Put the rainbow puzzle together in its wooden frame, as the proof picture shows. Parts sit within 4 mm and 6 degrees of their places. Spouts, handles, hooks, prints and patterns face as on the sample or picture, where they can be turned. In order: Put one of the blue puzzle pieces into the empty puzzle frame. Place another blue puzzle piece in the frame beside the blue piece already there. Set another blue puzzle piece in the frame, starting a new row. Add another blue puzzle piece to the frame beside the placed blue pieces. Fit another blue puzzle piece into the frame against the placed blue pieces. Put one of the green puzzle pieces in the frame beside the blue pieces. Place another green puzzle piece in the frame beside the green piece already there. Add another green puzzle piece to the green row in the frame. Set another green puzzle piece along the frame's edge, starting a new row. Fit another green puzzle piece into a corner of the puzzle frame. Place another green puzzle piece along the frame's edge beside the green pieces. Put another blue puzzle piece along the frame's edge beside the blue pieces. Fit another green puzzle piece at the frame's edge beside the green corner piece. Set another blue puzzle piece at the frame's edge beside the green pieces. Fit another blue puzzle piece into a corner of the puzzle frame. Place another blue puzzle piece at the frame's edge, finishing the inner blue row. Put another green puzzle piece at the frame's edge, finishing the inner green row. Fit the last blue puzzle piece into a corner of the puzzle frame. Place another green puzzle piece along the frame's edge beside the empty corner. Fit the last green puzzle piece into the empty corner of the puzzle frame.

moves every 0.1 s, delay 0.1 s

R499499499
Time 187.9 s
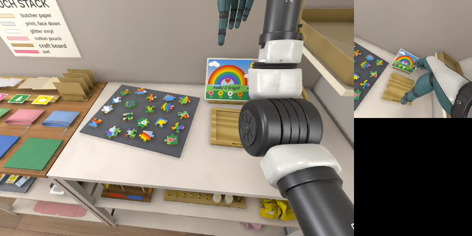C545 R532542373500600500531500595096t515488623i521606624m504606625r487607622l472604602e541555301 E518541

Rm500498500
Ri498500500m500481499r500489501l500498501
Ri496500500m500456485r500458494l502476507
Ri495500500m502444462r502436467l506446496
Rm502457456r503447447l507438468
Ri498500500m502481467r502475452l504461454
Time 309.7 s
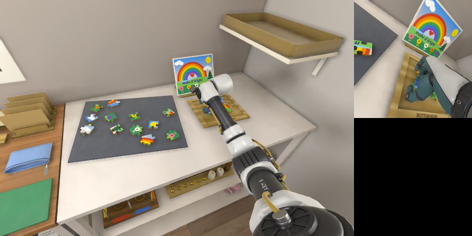C542 R534633418500600500482500598030t516516607i516578608m506543574r490540565l478540558e558606319 E465538

R437498490500491500500l501499501
R437498490500491500500
R437498490500491500500
R436498490500491500500
R436498490501491500500
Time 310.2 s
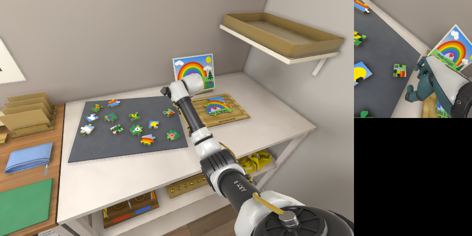C542 R506633414500600500469500595030t516516607i516578608m506543574r490540566l479539559e539609319 E465538

R436498490501491500500
R437498490500491501500
R438499490500492501500
R444503491500493500500
R450507492500493500500
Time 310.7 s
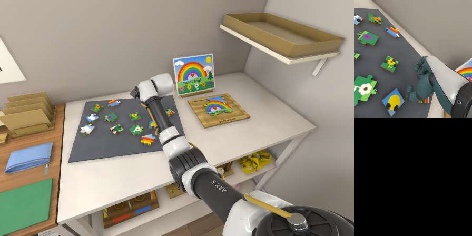C542 R475633409500600500455500589030t516516607i516578608m506543574r490540566l479539559e516607317 E465538

R465510494500495500500
R476512495501497500500
R489508497
hold
hold
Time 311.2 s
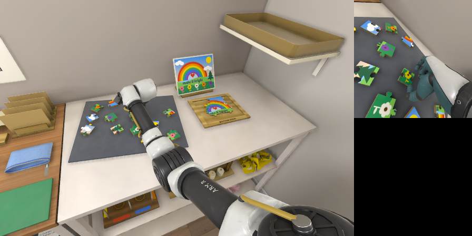C542 R462638408500600500449500586030t516516607i516578608m506543574r490540566l479539559e506603315 E465538

hold
hold
R500504499500499500500
R500510499
R501511498
R501507498
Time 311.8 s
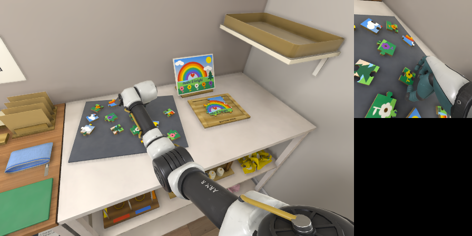C542 R462642408500600500449500586030t516516607i516578608m506543574r490540566l479539559e506603315 E465538

R500502499
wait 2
R500498498
hold
Rt501512500i501488500
hold
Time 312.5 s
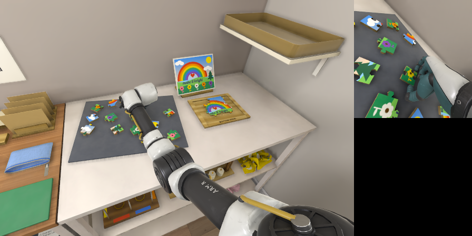C542 R462643408500600500449500586029t516516607i516578608m506543574r490540566l479539559e506604314 E465538

Rt501509499i501491499
Rt500502498i501498498m500500499r500500499
Rt500507496i501493495m500500497r500500497l500500497
Rt500511496i502490495l501500497
Rm500500497r500500497
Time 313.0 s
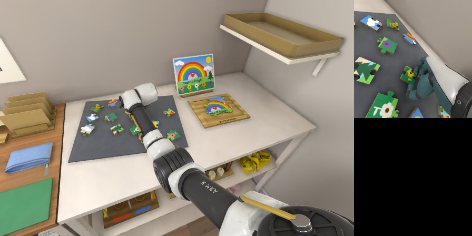C542 R462643408500600500449500586023t517520607i517573607m506543571r490540563l479539557e506604314 E465538

Rt501513496i502488496m500500497r500500497l501501498
Rm500500497l500500498
Rm500500497r500500497l500500498
Rm500500497r500500497l500500498
Rt501510497i501491497r500500498
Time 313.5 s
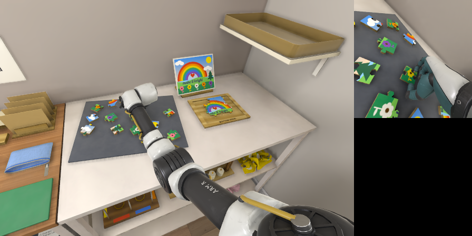C542 R462643408500600500449500586023t517521607i517573607m506543568r491540560l479539555e506604314 E465538

Rt500503499i500497499m500500501r500500501l500500501
R500497499t500499500i500501500
Rt499497500i500503500
Rt499497500i500503500
hold
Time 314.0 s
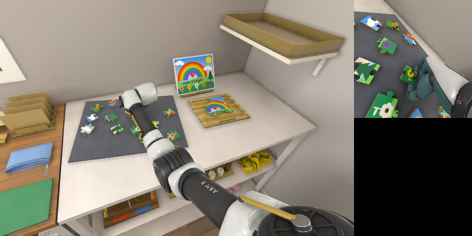C542 R462642408500600500449500586027t516518607i517576607m506543568r491540561l479540555e506604314 E465538

Rm500500502r500500502l500500501
Rt500499500m500500504r500500503l500500502
Rm500500505r499501503
Rm500500504r500500502l500500502
Rr500500502l500500502
Ri499500500r500500502
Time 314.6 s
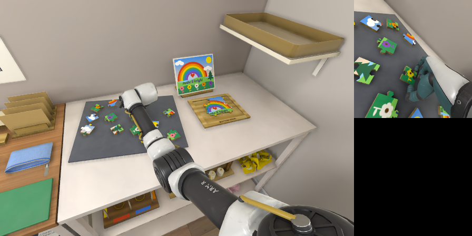C542 R462642408500600500449500586028t516517607i517577607m506543574r490540565l478539558e506604314 E465538

Rt502512500i501489501m500500501l501500502
Rt500503500i500497500l501500501
Rt500502500i500497500
Rt500502499i501497498m500500499
Rm500500497r500500498l500500498
Rt500503499i500496499r500500497
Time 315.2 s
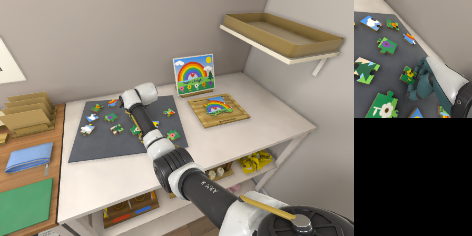C542 R462642408500600500449500586024t516520607i516573608m506543574r490541566l479539559e506603315 E465538

Rt500503499i500496499m500500497l500500498
Rr500500498l500500498
Rt500504499i500495499
Ri501495499m500500499
Rt500505499i501494499m500500498r500501499
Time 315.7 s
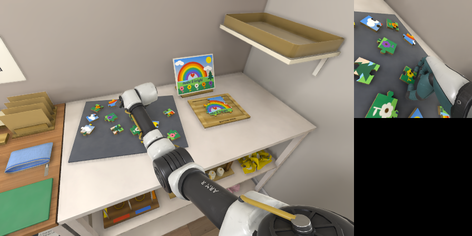C542 R462642408500600500449500586023t516520607i517573608m506543570r490540562l479540556e506603315 E465538

R500498498
R500494498t501507498i501492498m500500498r500501498l500501498
R501489498
R507481499t500509498i501491497m500501498r500500498
R517475500500501500500
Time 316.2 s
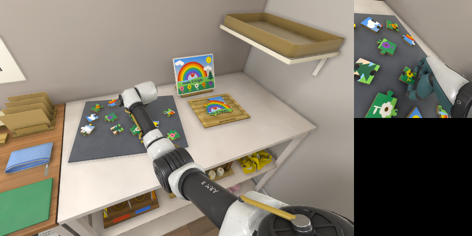C542 R462640407500600500449500586023t517520607i517572608m506543568r490541560l478540554e506604314 E465538

R534478500500502500500t500510497i502490496m500501498r499501498l500500499
R550483501500503500500
R563491501500504500500t501511497i502489496m500500498r500501498l500501498
R569495502500504500500
R570498501499504500500t501513496i502487495m500500498r500500498
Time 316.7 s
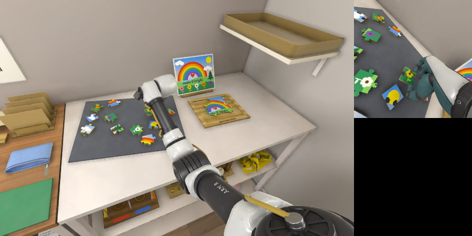C542 R484633409500600501453500588024t517520607i517572608m506545565r490542558l478541553e519608316 E465538

R570498501499504500500
R571498501500504500500
R571498501500504500500
R571498501500504500500
R571498501500505500500
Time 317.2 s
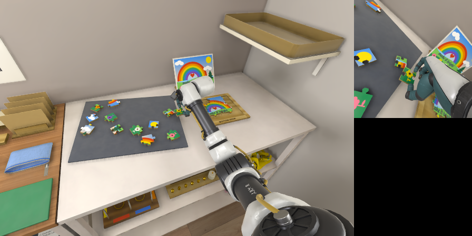C542 R522633410500600500460500591024t517520607i517572608m506545564r490542557l478542552e558609316 E465538

R570498501500505500500
R569499501500504500500
R564502501500504500500
R555506501500503500500
R540511500500502500500
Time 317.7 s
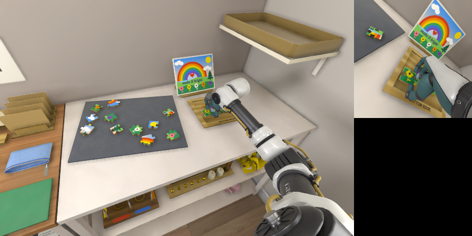C542 R554634411500600500466500594024t517520607i517572608m506545564r490542557l478542552e585595312 E465538

R526514500500502500500
R512510499
hold
hold
hold
hold
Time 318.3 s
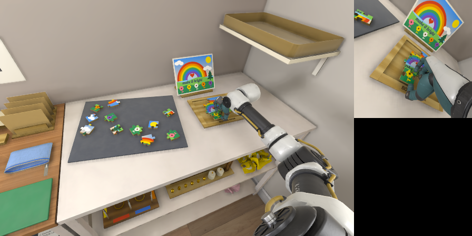C542 R561639412500600500468500595024t517520607i517572608m506545564r490542557l478541552e588593311 E465538

R500498498500500501500
R500499499498499507500
R501500499496498512500
R501500499497499511500
R500500498
R499501498500500501500
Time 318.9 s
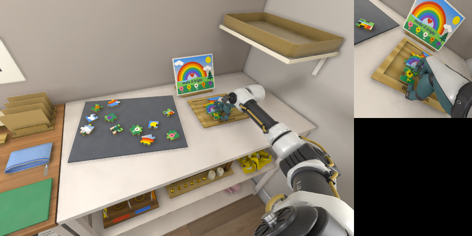C542 R561640412487599496466500594024t517520607i517572608m506545564r490542557l478541552e589591311 E465538

R499501499
R500501499
R500501498
hold
R500498498500501500500
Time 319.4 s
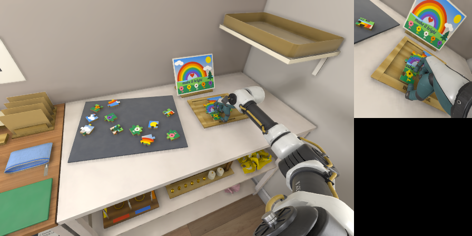C542 R561641412487599496466500594024t517520607i517572608m506545564r490542557l478541552e589592311 E465538

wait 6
R499497498
hold
hold
R500498498
hold
Rt501507498i501493498
Rt501500500i500499500
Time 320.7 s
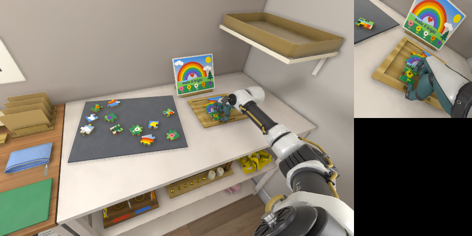C542 R561641412487599496467500594024t517520607i517572608m506545564r490542557l478542552e589592311 E465538

R500497498t500498500i500502500
Rt498496500i499505500
Rt498496500
Rt499498500m500499505r500498503l500500502
Rm500499507r500498506l501498505
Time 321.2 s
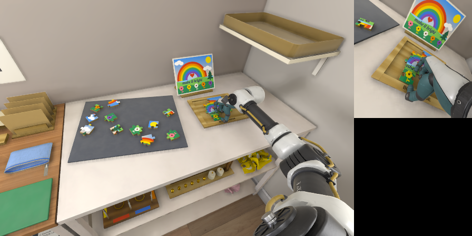C542 R561641412487599496467500594029t516516607i516576608m506545564r490542557l478541552e589592311 E465538

R499497499i500501500m500499507r500499506l500499504
R498492498501500497500m500500506r500499504
R496486496502499495500r500500502l500500502
R487481491502498494500m500500503r500500502
R476481484502497494500r500500502
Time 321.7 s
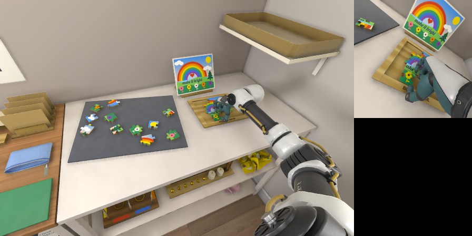C542 R560638411491600497466500594029t516516607i516578608m506543573r490540563l478540556e590591311 E465538

R461484476502496494500r500500502l500500501
R450489470502494494500
R442494466502493497500l501500501
R441497465501493499500
R441499464500493500500
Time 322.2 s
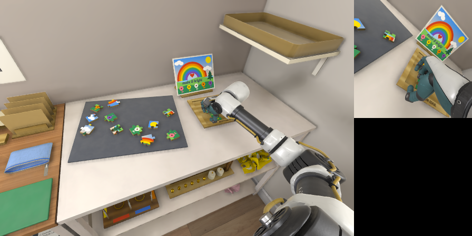C542 R541633400500600500459500591029t516516607i516578608m506543574r490540566l478540558e590595308 E465538

R441499465499493500500l500499501
R445502468500494500500
R453506472500495500500
R466511479500496500500
R478513486499497500500
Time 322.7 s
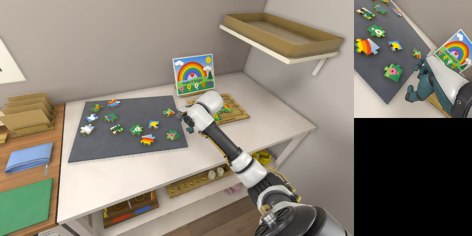C542 R514634384500600501450500586029t516516607i516578608m506543574r490540566l478539559e570616302 E465538

R489509492
R496503497500499500500
hold
hold
hold
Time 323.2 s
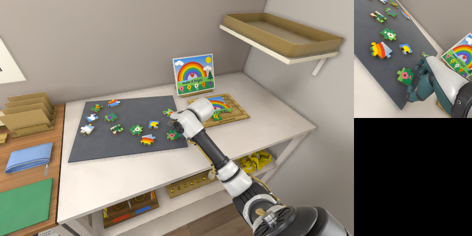C542 R509638381500600500447500585029t516516607i516578608m506543574r490540566l478539559e563621299 E465538

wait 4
R500504499
R499510499
R499511499
R499507499
R500503499
hold
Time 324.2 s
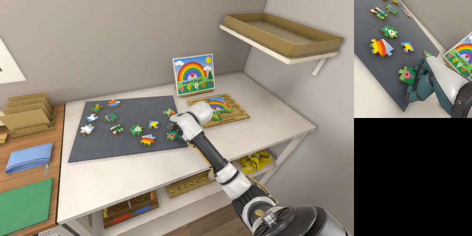C542 R509642381500600500447500585029t516516607i516578608m506543574r490540566l478539559e562622298 E465538

hold
hold
Rt501511499i501489499
hold
Ri501492500
Rt500503498i500498498m500500499r500500499l501500499
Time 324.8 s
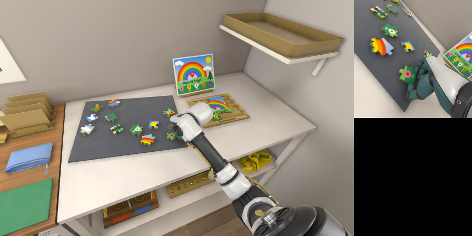C542 R509643381500600500447500585023t516520607i516573609m506543574r490540566l478539559e562622298 E465538

Rt500507497i501493496m500500497r500500497l501500497
Rt501511496i502489495
Ri502490496m500500497r500500497
Rt501513497i502488496m500500497r500500497l501500497
Rm500500497
Rm500500497r500500497
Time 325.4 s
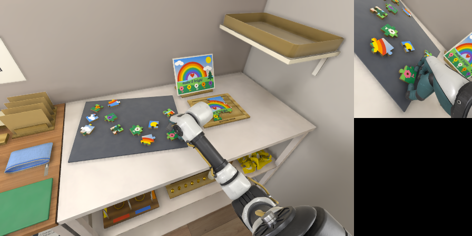C542 R509643381500600500447500585023t516520607i517573607m506543570r490540562l479539555e562622298 E465538

Rm500500497r500501497l500500498
hold
R500495499m500500497r500501498l500501498
R500490499500501500500
R503482500500504500500t501513496m500501497r500501498
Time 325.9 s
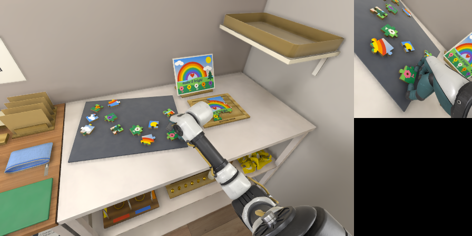C542 R509642381500600500447500585023t516520607i517573607m506543565r490540558l479540553e562622298 E465538

R506478502500509500500
R512479506501516500500l500501499
R518484509500523500500m500501499r499501499
R522490511500528500500
R524492512500531500500
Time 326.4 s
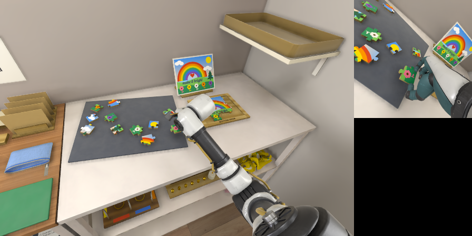C542 R516634385500600500475500597024t516520607i517573607m506545563r490542556l479541551e562620301 E465538

R523495512500532499500
R524496512500532499500
R524498512500532499500
R525498512500532499500
R524498512500532499500
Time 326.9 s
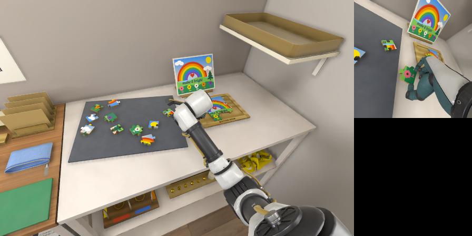C542 R526633391500600500524500597024t516520607i517573607m506545563r490542556l478541551e557620303 E465538

R524498512500531499500
R524499512501531500500
R524499512501532500500
R524501512500532499500
R524502512500531499500
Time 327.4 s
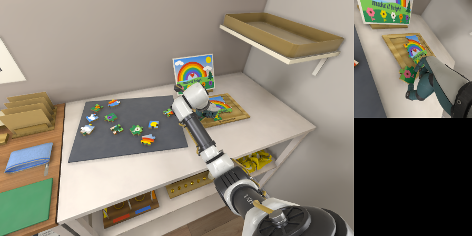C542 R538633397499600500571500571024t516520607i517573607m506545563r490542556l478541551e550617309 E465538

R522505511500529499500
R520506509500525499500
R515509506500519500500
R511510504501514500500
R505507502
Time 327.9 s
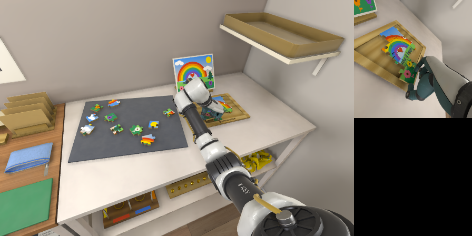C542 R548637402500600500594501535024t516520607i517573607m506545563r490542556l478541551e543611317 E465538

R501501500500503499500
hold
R500498498500500500500
hold
hold
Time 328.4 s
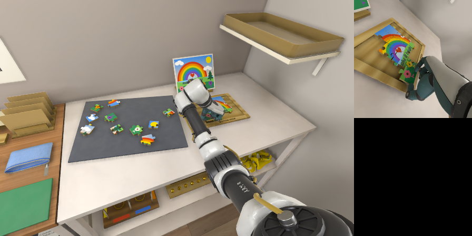C542 R549639403500600500595500531024t516520607i517573607m506545563r490542556l478541551e542610318 E465538

hold
R499499499
R499500499
R499501499
R500501499
R500501499
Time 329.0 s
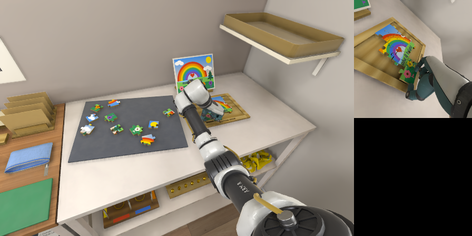C542 R549640403500600500595500531024t516520607i517573607m506545563r490542556l478541551e542610318 E465538

R499501498
R500501499
R501500499500499500500
hold
R500499499
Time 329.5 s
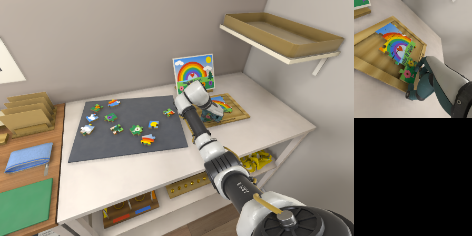C542 R549641403500600500595500532024t516520607i517573607m506545563r490542556l478541551e543610318 E465538

hold
hold
hold
Rt501507498i501494499
R500497498t500499500i500499500
Rt500498500i500502500
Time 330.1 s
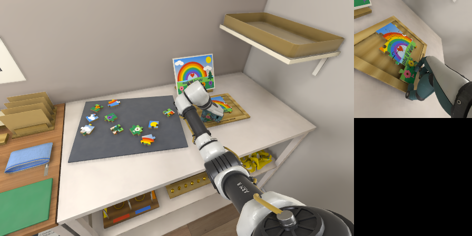C542 R549641403500600500595500532024t516520607i517573608m506545563r490542556l478541551e542610318 E465538

Rt499496500i500504500
hold
Rm500499504r500499502l500499502
Ri499501500m500499506r500499506l500498505
Ri499500500
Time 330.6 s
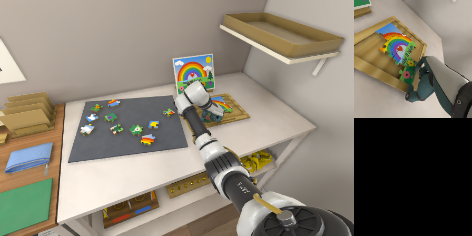C542 R549641403500600500595500532029t516516607i517577608m506544564r490541557l478541552e542611317 E465538

Rm500500506
Rm500500506r500500502l501500502
Rr500500502l501500502
R500497499t500499500i500501500r500500502
R500492499r500500502l500500502
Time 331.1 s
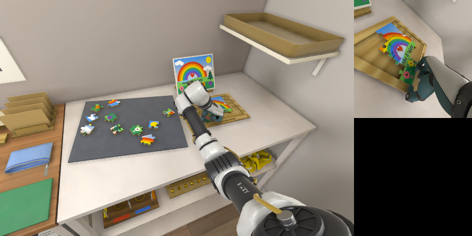C542 R549641403500600500595500532029t516516607i516577608m506544573r490541563l479539557e542611317 E465538

R497486498r500500502
R487481496501499500500
R475480493500497500500
R462483489500496500500
R454487486500495500500
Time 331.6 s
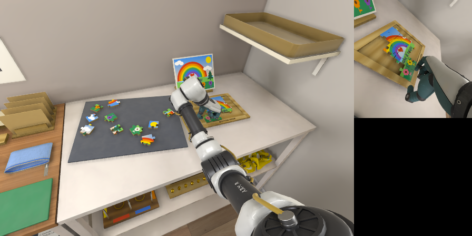C542 R543635402500600500594500534030t516516607i516578607m506544574r490541565l478539559e540610318 E465538

R449493485500495500500
R449497485500495500500
R448498485500494500500
R449498486500494500500
R447498485500494500500
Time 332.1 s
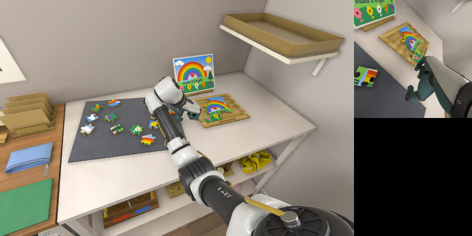C542 R518632395500600500591500542030t516516607i516578607m506544574r490541565l478539559e523612314 E465538

R447499485500495500500
R445499484500494500500
R444498484500494500500
R441499483500494500500
R438499483500494501500
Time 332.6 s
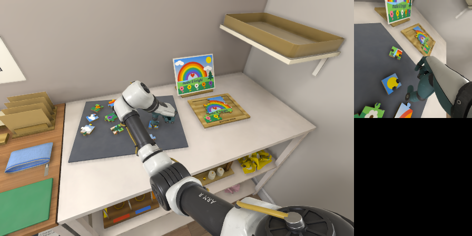C542 R492632388501600500586500551030t516516607i516578607m506544574r490541565l478539559e505611307 E465538

R443503484500494500500
R451507486500495500500
R466511490500496500500
R478512493
R490508496501499501500
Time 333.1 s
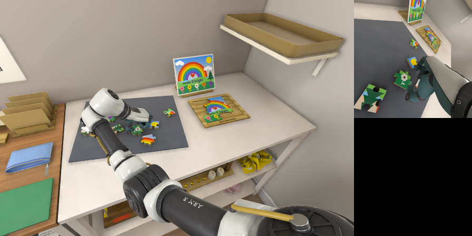C542 R468637381501600499581500558030t516516607i516578607m506544574r490541565l478539559e490604300 E465538

R497502498
hold
hold
hold
R500504499
R501509499
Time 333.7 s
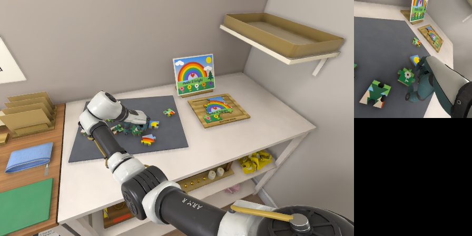C542 R467638381500600500581500559030t516516607i516578607m506544574r490541565l478539559e490604299 E465538

R501511499
R500507499
R500503498
R500500498
hold
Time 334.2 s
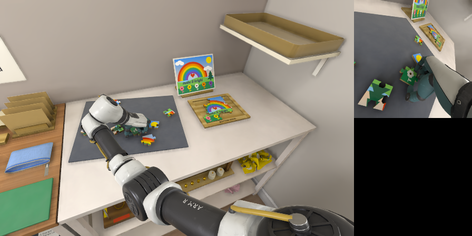C542 R467642381500600500581500559030t516516607i516578607m506544574r490541565l478539559e490605299 E465538

hold
Rt501512499i501488500
hold
hold
Rt500500499i500498498
Rt500504498i501493496m500499498r500500498l501500498
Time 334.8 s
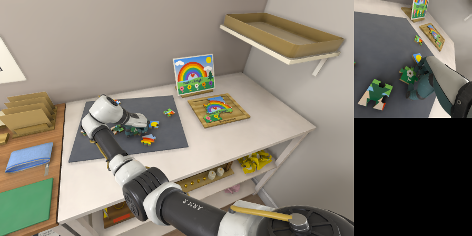C542 R467642381500600500581500559023t516520607i516573609m506544574r490541565l478539559e490605299 E465538

Rt501509497i502489495m500500497r500500497
Rl501501497
Rt501512497i502488496m500500497r500500497
R500499499t501513496i502487495m500500497r500500497l501501498
Rm500500497l500500498
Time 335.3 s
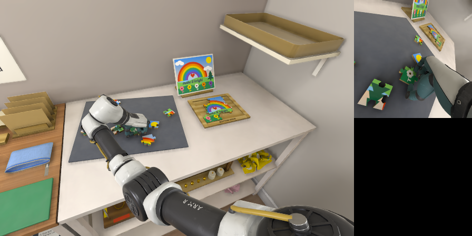C542 R467642381500600500581500559023t516519607i517572608m506544570r490541562l479540556e490605299 E465538

Rm500500497r500500497l500500498
hold
R500495499m500500497r500501497l500501498
R501491499
R504482500500499500500
R511477502500496500500m500501498r500501498l500501498
